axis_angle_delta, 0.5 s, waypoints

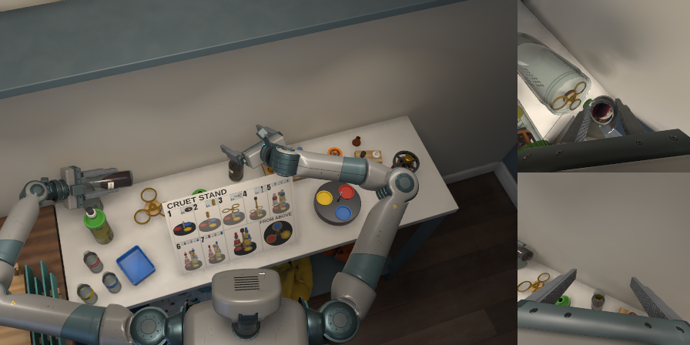R 675 -17 292, 69 44 -58, 53 -85 0, 128. L 609 412 163, 42 -78 -47, 73 -1 68, 55. Base. Camera -225 43 1678, 49 -7 -87, -6 -100 4

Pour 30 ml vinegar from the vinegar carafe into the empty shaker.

right position: 0.0 0.0 0.0
left position: 0.0 0.2 1.5; rotation: -0.96 -0.26 0.03 10.5; gripper: 4.5
